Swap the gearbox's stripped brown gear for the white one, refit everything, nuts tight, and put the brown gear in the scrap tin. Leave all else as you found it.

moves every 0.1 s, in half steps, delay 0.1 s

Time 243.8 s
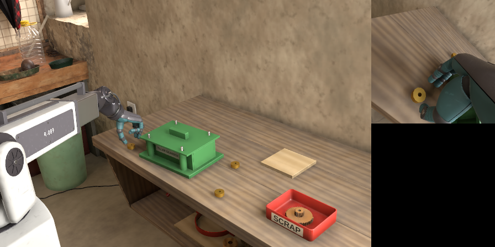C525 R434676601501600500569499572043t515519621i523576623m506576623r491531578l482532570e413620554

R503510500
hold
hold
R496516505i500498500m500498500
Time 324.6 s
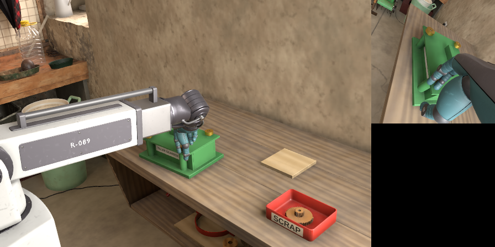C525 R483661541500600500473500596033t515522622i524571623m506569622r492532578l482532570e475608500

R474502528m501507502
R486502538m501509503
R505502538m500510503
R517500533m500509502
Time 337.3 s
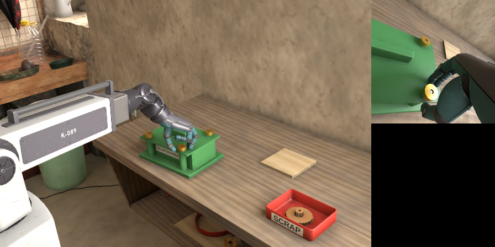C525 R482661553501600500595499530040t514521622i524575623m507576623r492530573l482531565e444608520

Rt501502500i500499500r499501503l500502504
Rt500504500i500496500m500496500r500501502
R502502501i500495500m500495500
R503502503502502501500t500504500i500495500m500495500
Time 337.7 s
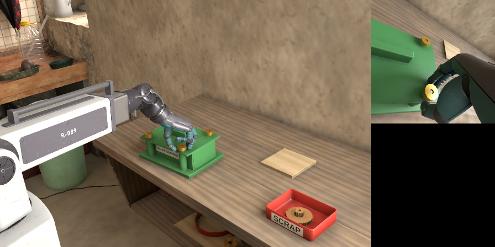C525 R482661553501600500596499530033t515524622i523572623m506572623r491531578l482532570e444608520

R503502500502504501500t500504500i500495500m500495500
R503502500499506502500i500495500m500495500
R502502501499510502500t500504500i500495500m500497500
R502502501500520500500t500501500i500499500m500499500
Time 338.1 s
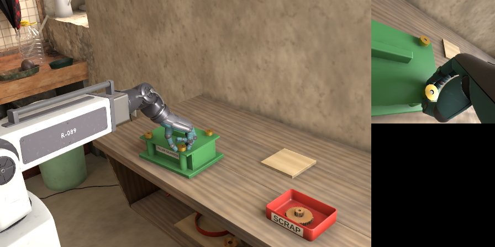C525 R483662553500600500597500526025t515527622i524566623m507567623r491532578l482532570e444609521

R500502500500532500500t502514495i499493498m499493497r500499497l501500499
R500502500500534500500t504527489i498486496m499486494r500499496l501499496
R503502500500530500500t506535483i497480494m499480491
R503502500499534502500r500499496l502499496
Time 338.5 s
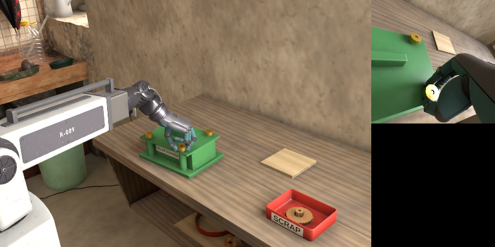C525 R482662553500600500600500505021t513530621i524565623m506566623r492531576l482532568e443609526

R503500500499542502500i497481494m499481492r500499496l502500496
R501500498500546500500r500499496
R501502498500546500500t511534483r500499496l501499496
R501502498499546502500t513534483r500499496l500499496
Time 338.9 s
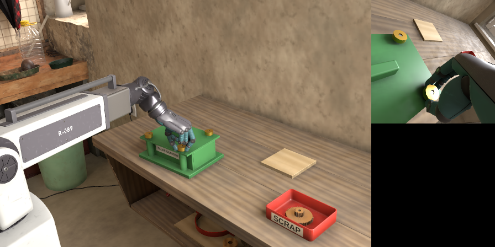C525 R483662553501600501596500474019t508531621i526563623m507566622r492530572l484531563e443609533

R501500498499546502500
R501502498499546502500t517533483i495483494r500499496l500500497
R501502498499544502500t519533482m498480491r500499496
R501502498500534503500t521534482r500500496
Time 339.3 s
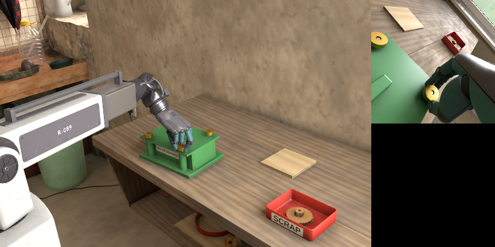C525 R483662553501600500582499443017t504532620i525562622m507566623r492529568l483530559e446609542

R502500501500492500500
Rt523533482i495480493m499483492r500500497l500501499
hold
Rt522534482m500485493r500500497
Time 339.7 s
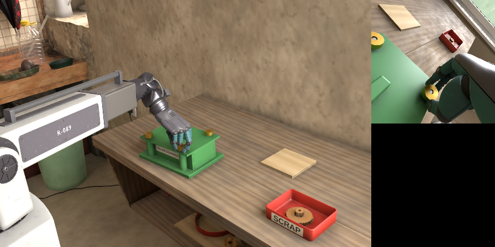C525 R482662553501600500582499443017t507532620i525564623m505563622r492529566l483531557e446609543

hold
R503500503502496501500t516525489i498484496m501490496
R503500503502482501500t505508498i499495499m500497499r500500501
R503500505499470502500t499500500i499500500m499500500
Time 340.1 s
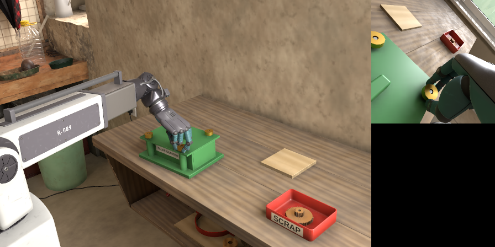C525 R482662553501600500583499444018t509531621i524565623m505563622r492529564l483531556e446609543

R503500505499468502500t498499500i499500500m499500500
R503500503502474501500i500500499m500500499
R503500503503484500500t500500499i500500499m501500499
R502496501t500497499i500503499m500502499
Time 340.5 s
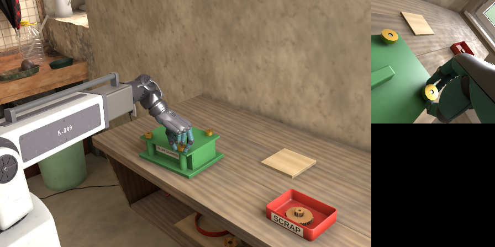C525 R482662553500600500593500464022t507529621i524567623m504565622r492528565l483531556e444609538

R502476501t503492500i500508500m501507500r500500503l500499504
R500456497t506489501i500510501m502513500r500500505l500500508
R490440484499502502500t506489501i500512500m502514500r499502508l500500506
R483432467499506502500t505492501i500508500m501510500r499502506l500501508
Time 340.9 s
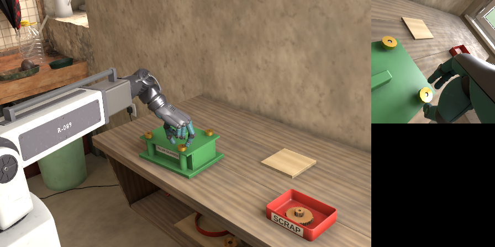C525 R482655552500600500594500465039t511521621i524575623m505575622r492528569l483531561e444605537

R475430452500508500500m501503501r500501503
R467436443500506500500i500500501r500501503l499501504
R465442442500506500500i500499500r500501503l499501504
R470452449498506499500m500499500l500501502
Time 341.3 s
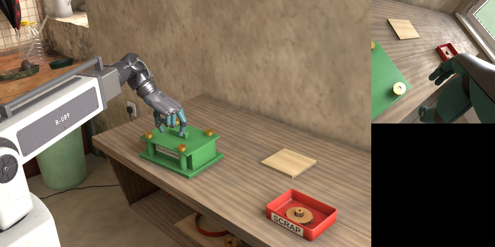C525 R475640542500600501592500461051t515515622i524581623m506581623r492530575l482531567e438592528

R478464461497504500500r500501502l500501502
R488476474499502502500l500501502
R495490488
hold
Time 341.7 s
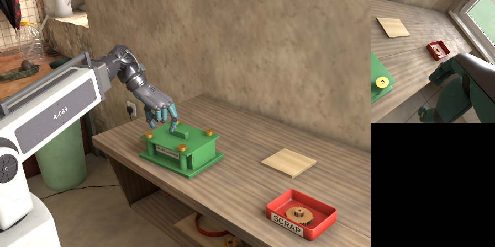C525 R471633534500600500591500458050t515515622i524580623m506580623r492532578l482533570e433585520

hold
hold
hold
R503500500
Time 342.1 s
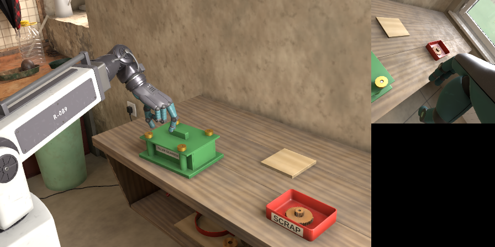C525 R471633534500600500591500458051t515515622i524580623m506580623r492532578l481533570e433585520

hold
hold
hold
hold
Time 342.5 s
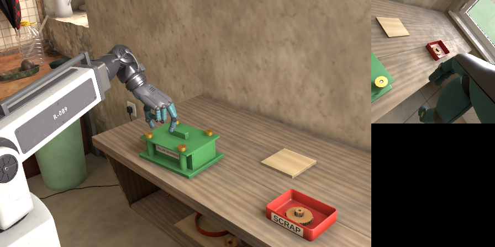C525 R471633534500600500591500458051t515515622i524580623m506580623r492532578l482533570e433585520

done
